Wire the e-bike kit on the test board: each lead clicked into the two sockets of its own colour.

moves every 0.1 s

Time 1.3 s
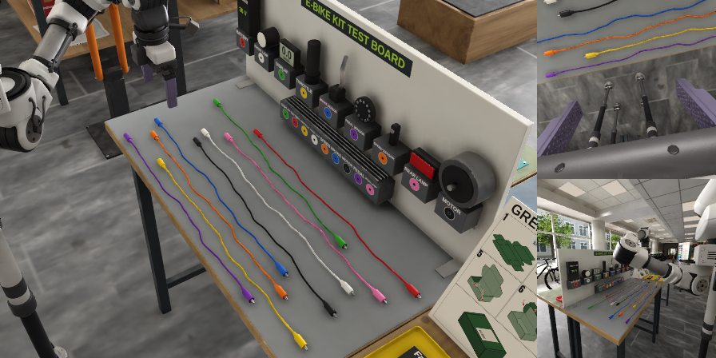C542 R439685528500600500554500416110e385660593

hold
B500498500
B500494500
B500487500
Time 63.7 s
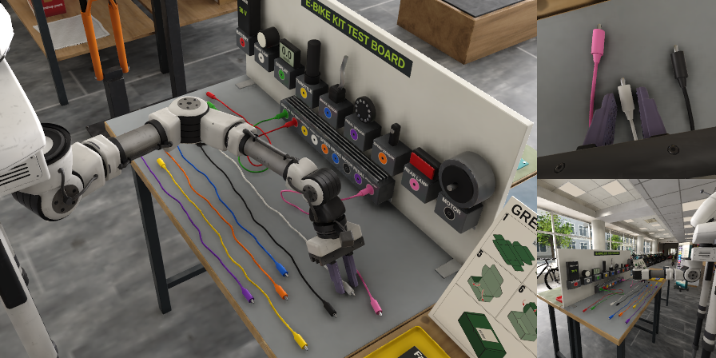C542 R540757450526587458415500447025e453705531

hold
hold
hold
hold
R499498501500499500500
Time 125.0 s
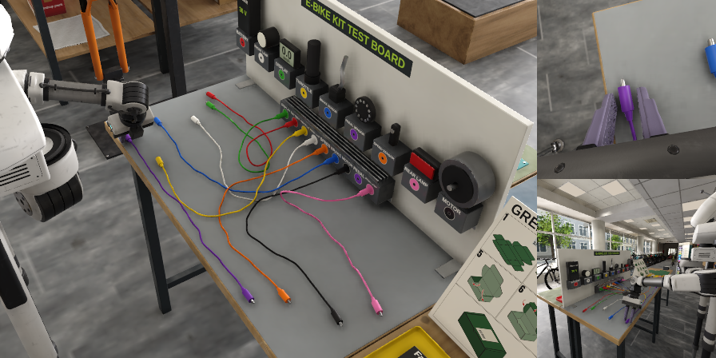C542 R401757582471585544584500554025e333686533

hold
hold
R499501500500501499500
R501497499500503499500
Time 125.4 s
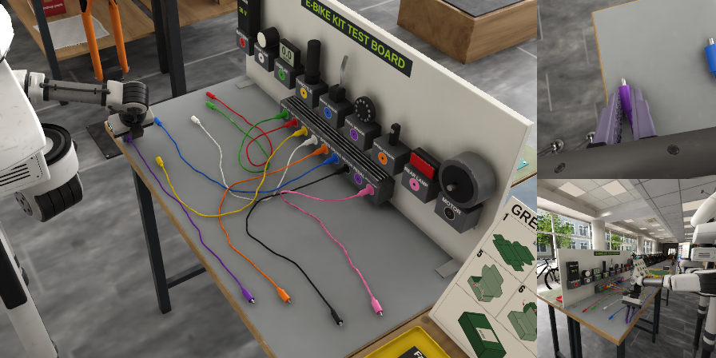C542 R401757582472585544584500554012e332686532

R503491497500505500500
R508480494500510500500
R515472493500514500500
R527470498500516500500e506482502
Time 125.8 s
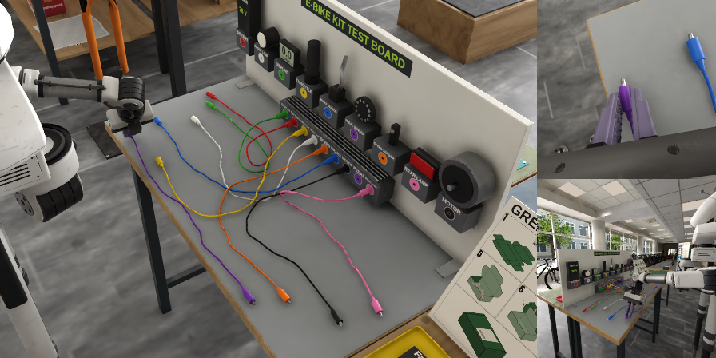C542 R404750580478585547590500543012e331683530

R540472506500516500500e519484513
R548476512499514500500e529488521
R551479515499513500500e532493523
R552480516500512500500e535494523
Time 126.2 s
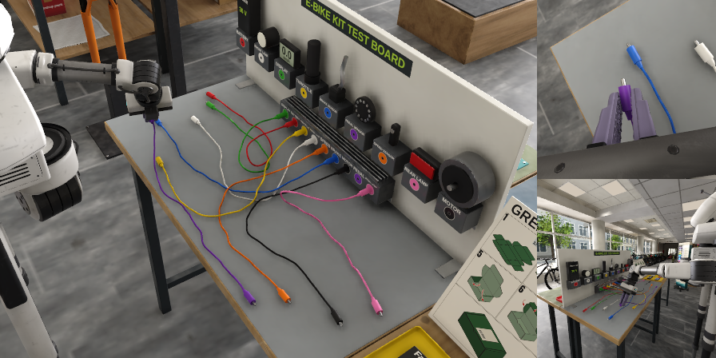C542 R422740584487586550597501524012e341677537

R553480514500512499500e536494521
R555481510500513499500e537494519
R555483506500513500500e539496518
R556486500501513500500e539497516
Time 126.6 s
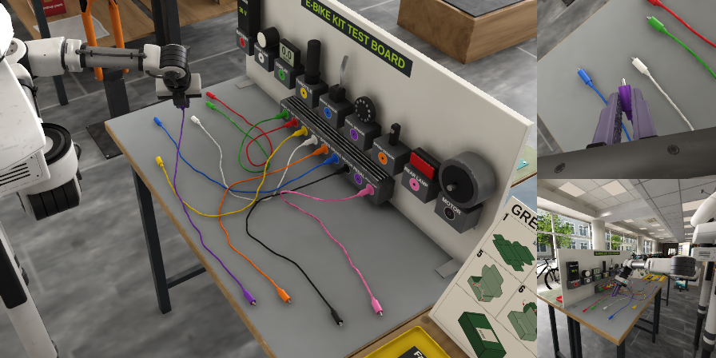C542 R444732588496586551600500506012e356675545

R556489494501513500500e539497514
R556492487500514500500e538498512
R555494483500514500500e538498510
R554496479500513499500e538499508
